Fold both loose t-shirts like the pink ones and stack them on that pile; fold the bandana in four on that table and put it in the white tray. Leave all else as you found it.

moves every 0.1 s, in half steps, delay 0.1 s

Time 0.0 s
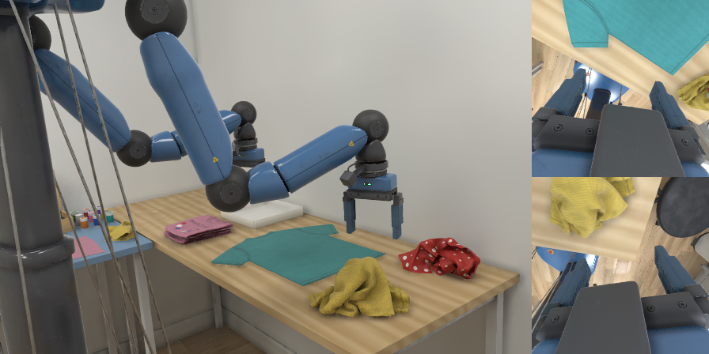C513 R552596505500600500584500445094e477562493 L482592602500600500584500446094e410548570

hold
B501500499
B505501495
L500500500 B510503491
B515505486
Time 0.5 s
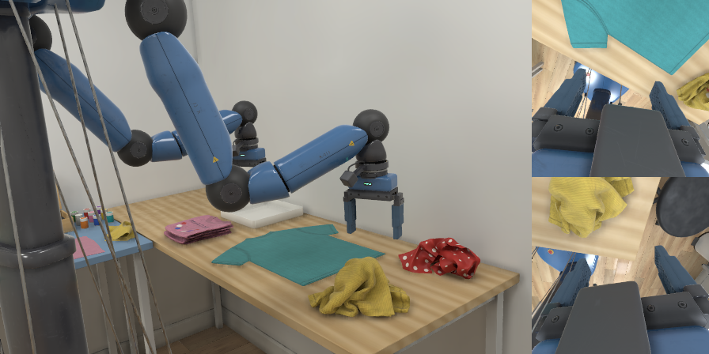C513 R552596504500600500583500445094e477562494 L483591602500600500583500445094e411548571

B519506482
B523507478
B527508475
B530508472
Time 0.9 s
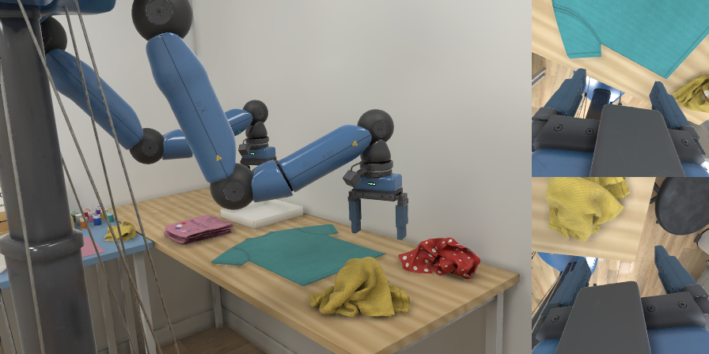C513 R555596504500600500580500440094e479562497 L492592606500600500580500440094e417548578

B532509470
B533509469
B535510467
B536510466
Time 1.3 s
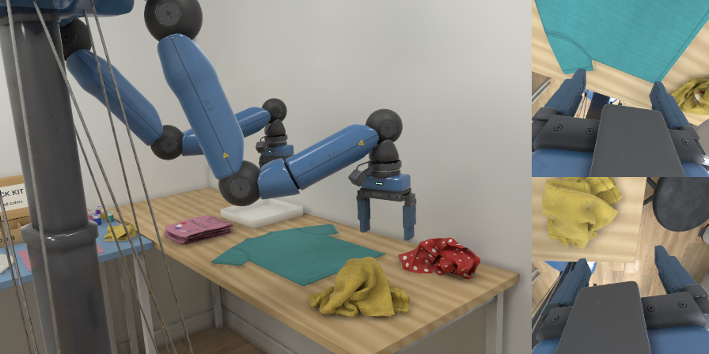C513 R559596503500600500574500433094e483562504 L506592611500600500574500433094e428548590

B535510466
B534510468
B533509469
B531508471
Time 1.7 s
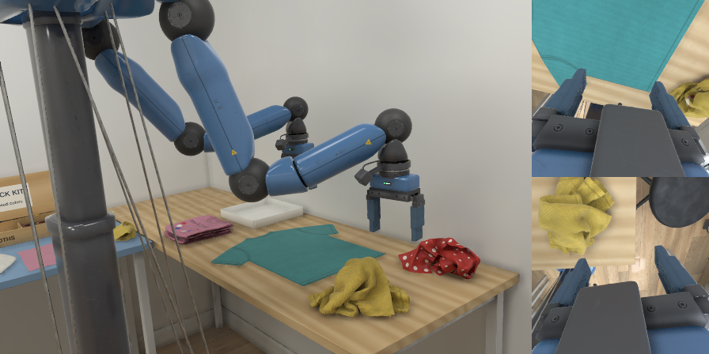C513 R564596502500600500567500425094e487562510 L522592614500600500567500425094e442548601

B528508473
B525508477
B521506480
B517505484
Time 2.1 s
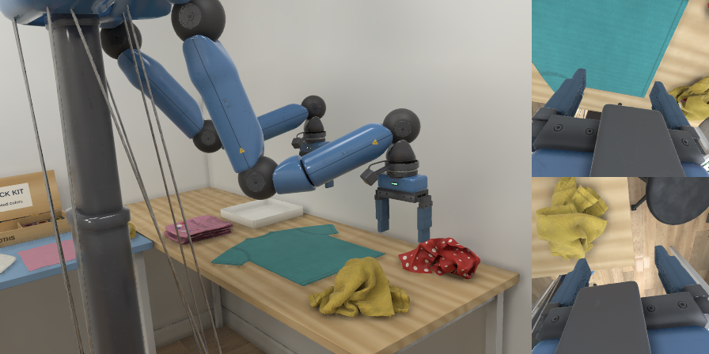C513 R567596500500600500560500420094e492562515 L534592616500600500560500420094e455548609

B512504488
B507502493
hold
hold
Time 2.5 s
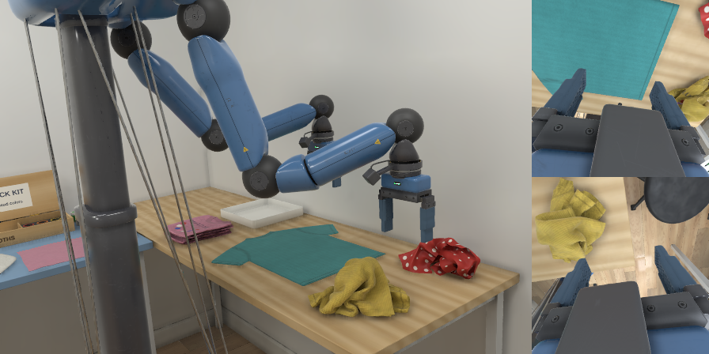C513 R569596500500600500558500418094e494562517 L539592616500600500558500418094e460548613

hold
hold
hold
hold
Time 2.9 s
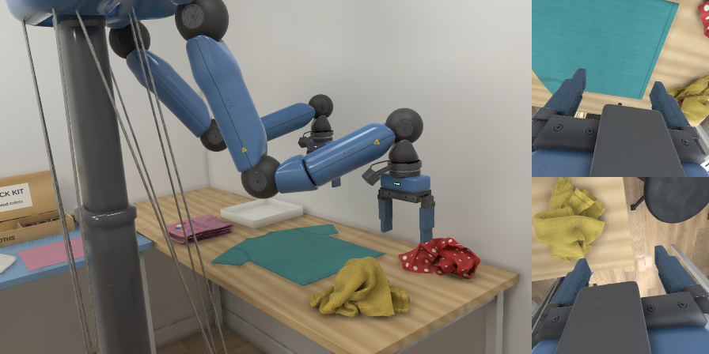C513 R568596499500600500558500418094e494562516 L539591615500600500558500418094e460548613

hold
hold
hold
R491502508500494500500 L484498505499494498500
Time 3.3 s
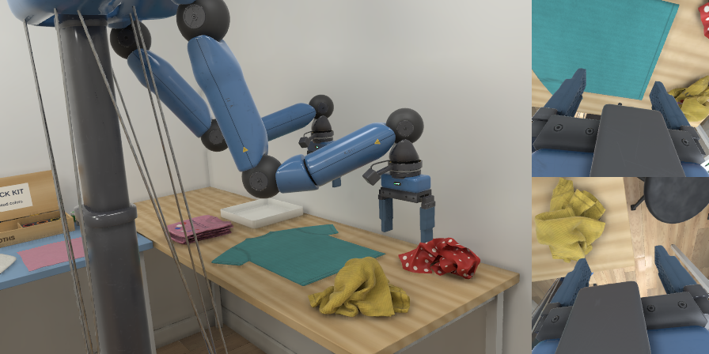C513 R568596499500600500558500418094e494562517 L539592616500600500558500419094e460548613

R482506520500486500495 L469498514500486496500
R472508531500478500500 L451500524499478494500
R465508539500472500492 L439500531499474494500
R463512543500470500500 L435500531499472494500
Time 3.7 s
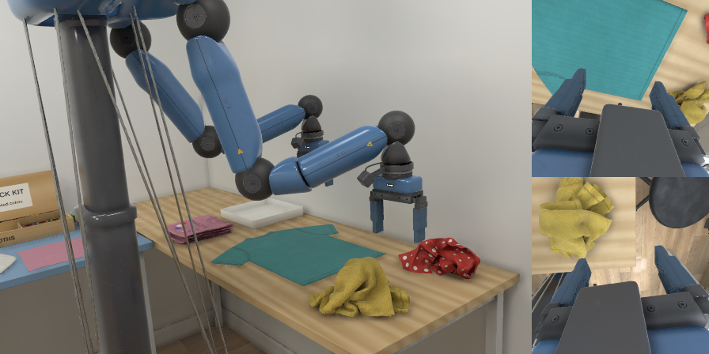C513 R564598504500600500568500427094e490563518 L531591619504600499568497426094e454552614

R463512543500470500493 L435498531499470491500
R464512542500470500500 L435498531499470491500
R463514540500470500496 L435500531499470494500
R463514540502472499500 L437500530499470494500
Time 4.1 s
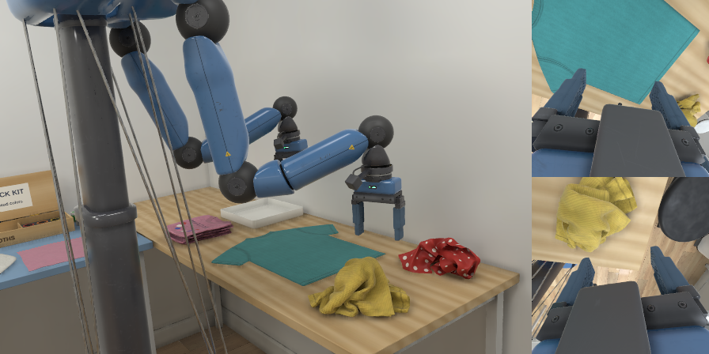C513 R556601514500600499583500444079e481565521 L517591627510599500582492444094e438560615

R464512542503472501497 L438500532499470494500
R463512543501470502500 L436500533500470493500
R463512543500470500497 L435500531500472493500
R464512542500470500500 L435498531498472492500
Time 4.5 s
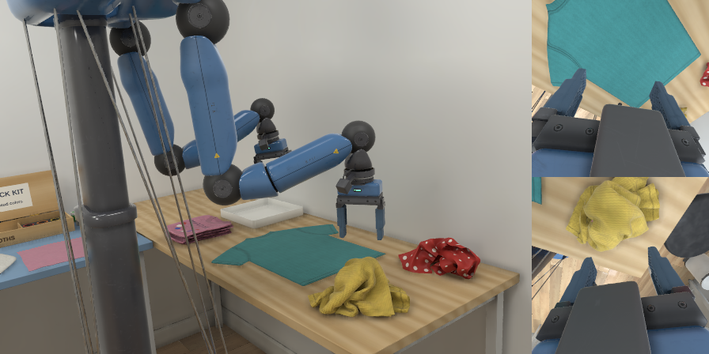C513 R548603523500600500593500464073e472566523 L502591633516599502592486464094e424564615

R464514542500470500497 L435498531498470492500
R464512542500470500500 L436500533500470493500
R463512540500470500496 L436500533500470493500
R463512540502470499500 L435498531499470494500
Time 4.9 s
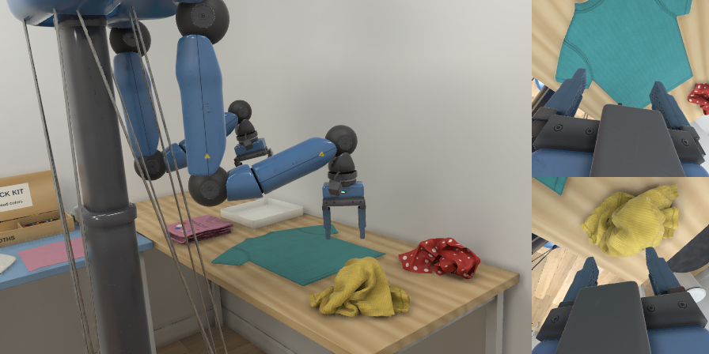C513 R540606533500600499599500487066e463566522 L488591641521598505597480486094e409566612

R463514543503472501497 L435498531499472494500
R463514543501472502500 L436500533500472493500
R464512542500470500497 L436500533499470491500
R463512540500470500500 L436498533499470491500
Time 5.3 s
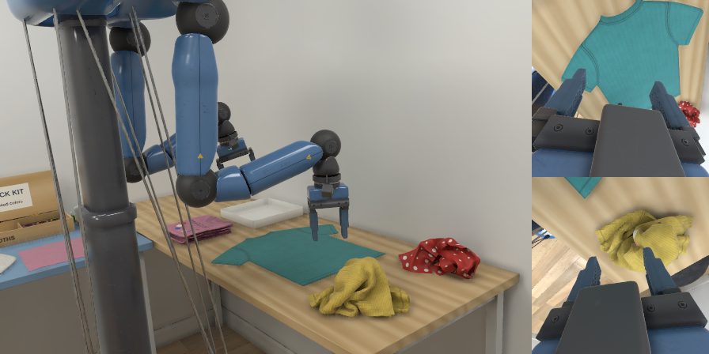C513 R531609542500600500600500510060e457565519 L473591648525596509596474508094e397565605

R463512540500470500497 L435498531499470494500
R464512542503470501500 L433500532499470494500
R464512542503470501497 L434500534500472493500
R464514542500470500500 L436498533500472493500
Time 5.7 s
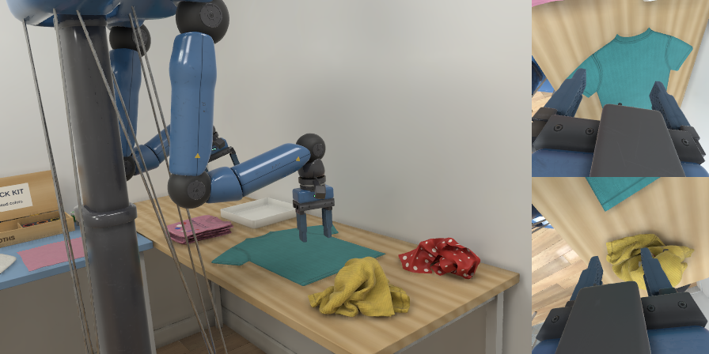C513 R523612551500600500594500533054e453564515 L459590655529595514590468530094e390563595

R464512542500472500497 L441498530499474494500
R469510537501474502500 L466500518501484497500
R473510530501478502500 L490500506
R485506518500488500500 L500500500
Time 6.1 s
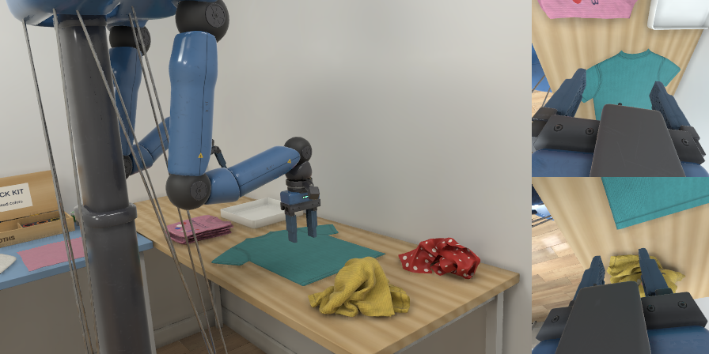C513 R516615560500600500585500552051e453564511 L449590660530594519583465543094e390561586

R494502506500496500500 L500500500500500500500
hold
hold
R501506502 L503510485498498504496
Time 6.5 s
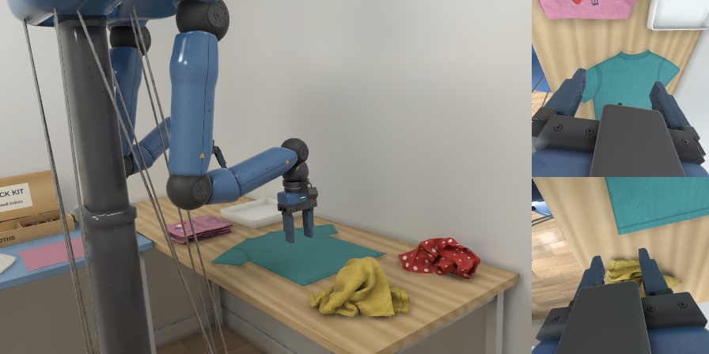C513 R514615561500600500584500555051e453564510 L449590660530594519583465543094e390561586

R503512505500500500497 L507520468496496505488
R504520507 L511532452495496508500
R505526509502498499500 L513542443492496510483
R505528509 L513548439492494510500
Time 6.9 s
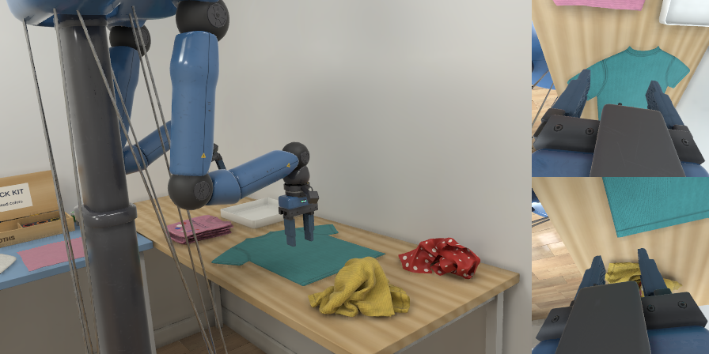C513 R515619562500600500583500555048e454564511 L451596652525595516583470547075e384560586

R503528510500498500497 L512550442492494510492
R502528508 L511552445492496510500
R504530507500498500500 L508554447490494511492
R504530507 L507554449490494511500
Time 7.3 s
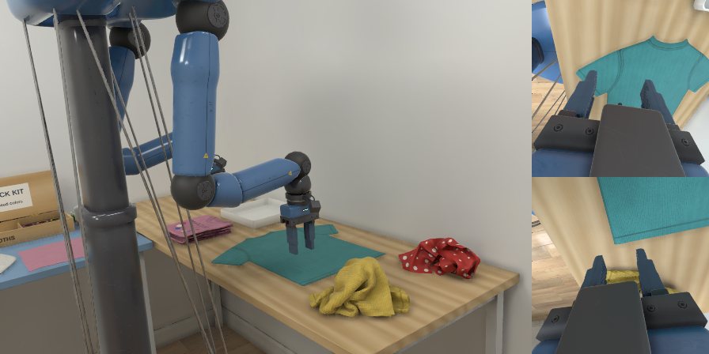C513 R516625564500600500583500556045e455564511 L453607640516598511583480552058e376559591

R503530505 L509554453492494510492
R505532504502498499500 L506556455492494510500
R505532504502498499496 L505558458492496510495
R502530503 L505560462492496510500
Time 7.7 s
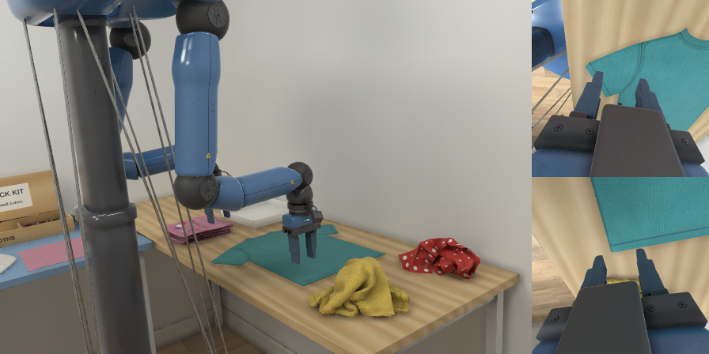C513 R517633565500600500582500558045e457564513 L454620629508600506582490557044e374559599

R501530502500498500495 L502560464493496509497
R503532501 L501562467496498505500
R503534501 L502564471495500503500
R501530502 L502560476
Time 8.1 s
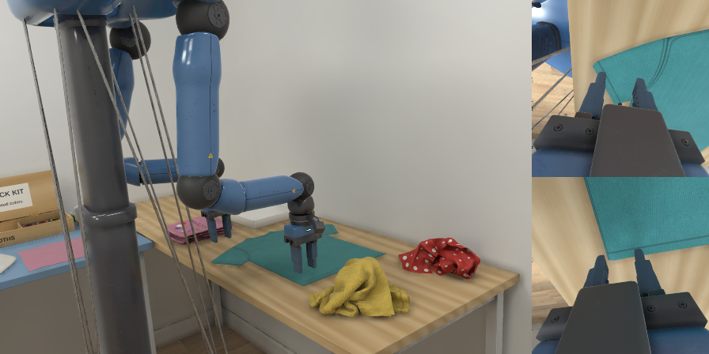C513 R517640566500600500581500558040e458565514 L455634622502600502581497559041e377561604

R501526502 L500552481498500504497
R501518502 L499540487
R500512500500500500497 L499528491
R500506500 L500514496
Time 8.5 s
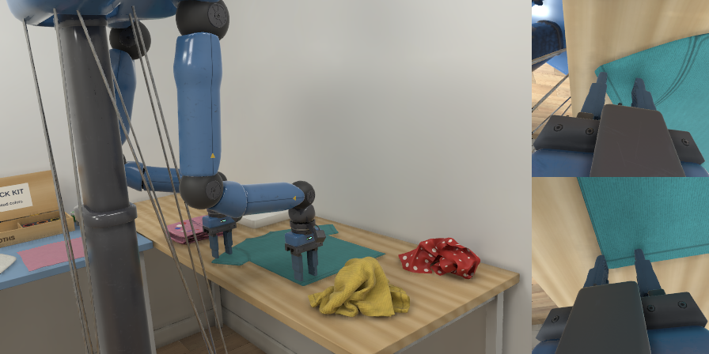C513 R517645566500600500581500558040e459565515 L455645618500600500581500559038e380562607

R500502500500500500497
R500500500500500500497
R500500500500500500497
hold
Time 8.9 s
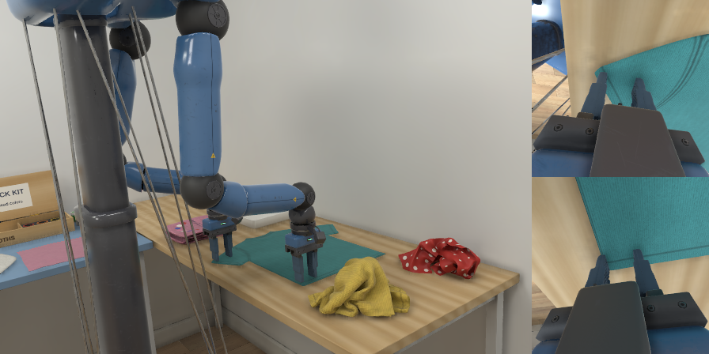C513 R518646566500600500581500558037e460565515 L455646618500600500581500559038e380562607

hold
L499500498
R499502498 L499502498
R499504498 L500504500
R500506500 L500504500
L500504500
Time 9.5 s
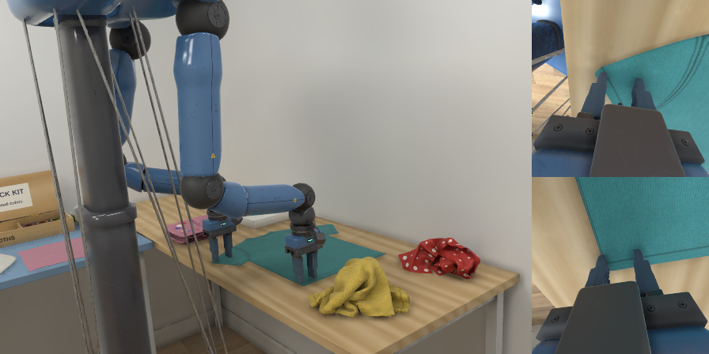C513 R517646566500600500581500558037e460565515 L455646617500600500581500559038e380562607

R500504500 L500504500
R500506500 L503504501
R500506500
L500500500
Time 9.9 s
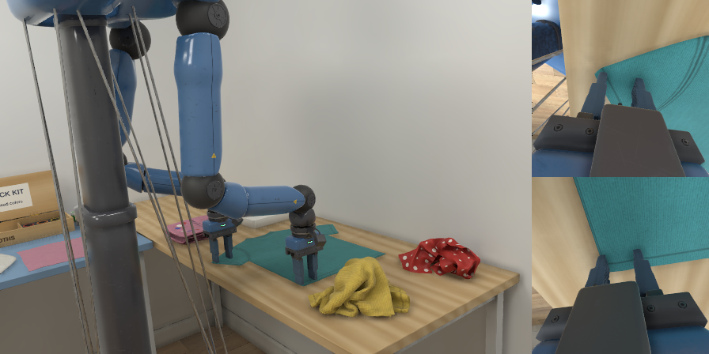C513 R518648566500600500581500558037e460565516 L455647617500600500581500559038e381562607

hold
hold
hold
R500502500501500502493 L500500500498500501492
R503504501 L503502501
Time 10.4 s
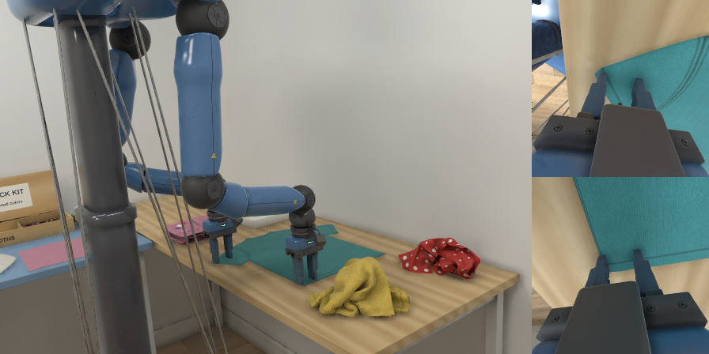C513 R518648566500600500581500558037e460565516 L455647617500600500581500559038e381562607

R504504502500500500490 L505504504500500500490
R504504502 L505504504
R504504502498500501492 L504502502500500500490
R505504504 L504504502500500500490
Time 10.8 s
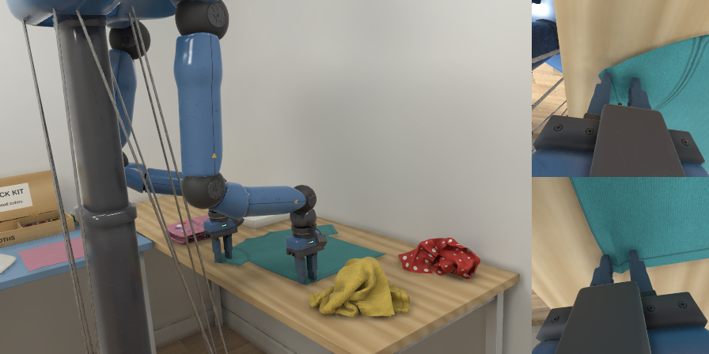C513 R518648567500600501581499558021e461565516 L456648618500600500581500559021e382562607

R504504502500500500495 L504504502500500500497
R504506502 L505504504
R504506502501500502495 L505504504500500500494
R505506504 L505504504
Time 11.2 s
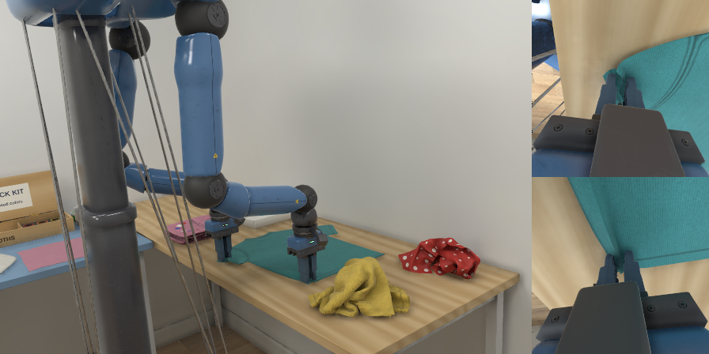C513 R519648567500600501581499558010e461565517 L457648619500600499581500559010e382563607

R505504504500500500497 L505504504501500502497
R505506504 L505504504
R505506504 L505504504
R504504502 L505506504
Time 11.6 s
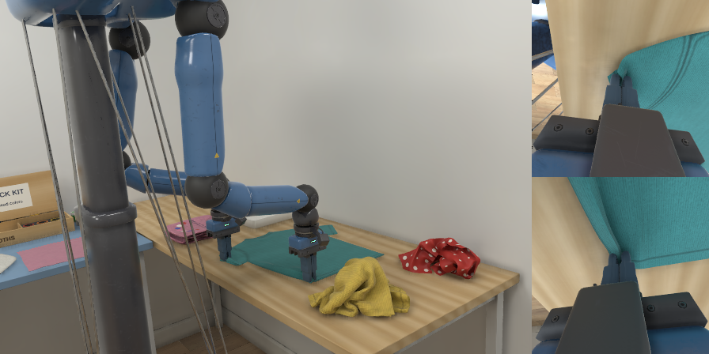C513 R520648568500600501581499558005e462565517 L458648619500600500581500559005e384563607

R504504502 L505504504
R504506502
hold
hold
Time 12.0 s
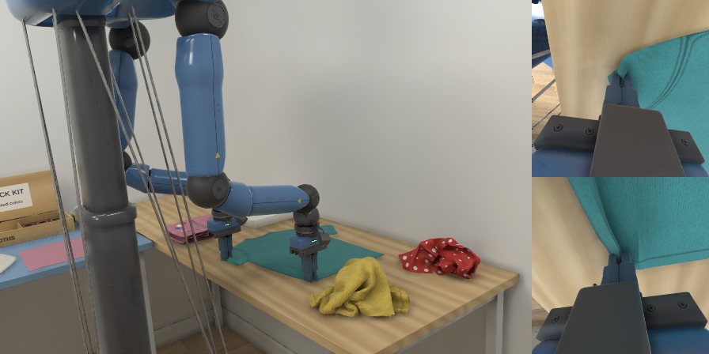C513 R521648568500600501581499558005e463565518 L458648620500600500581500559005e384563607

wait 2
R502500499499500503500 L504494502
R503494501498500504500 L506480506
R504488502 L511466507
R504480502498500504500 L515456510
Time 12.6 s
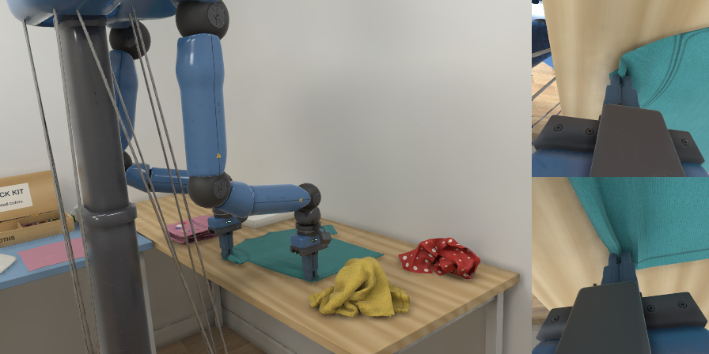C513 R521647569499600500581501558005e463566518 L459645621500600500581500559005e384563607

R504478502496500505500 L517454513
R506482503496500505500 L520458514
R506486503496500505500 L524464516
R508486505494500506500 L527466519498502501500
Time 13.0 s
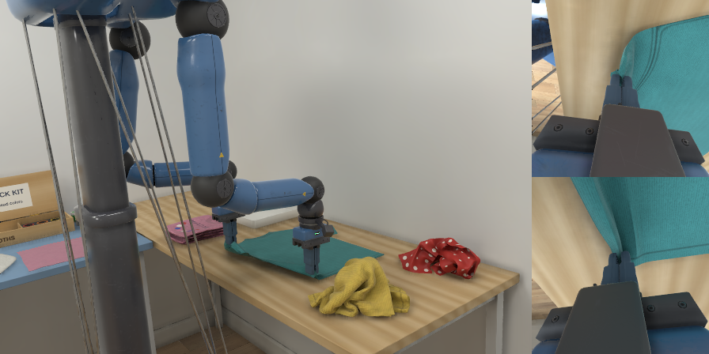C513 R522643569496600497581505558005e465566520 L464635623500600500581500559005e386564606

R509488507495500508500 L528470520
R509490507493500509500 L532470523498500504500
R509490507493500509500 L535472524
R509490507493500509500 L537474527498500504500
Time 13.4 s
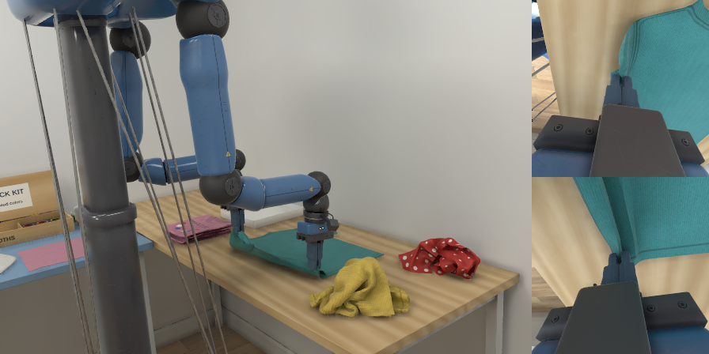C513 R524640570490599493581512558005e469566524 L470628628498600498581503558005e393565607

R511492507493500509500 L537480527498500504500
R511494507493500509500 L540486528498500504500
R511498507493500509500 L539492526499500505500
R511500507495500508500 L537498527497500506500
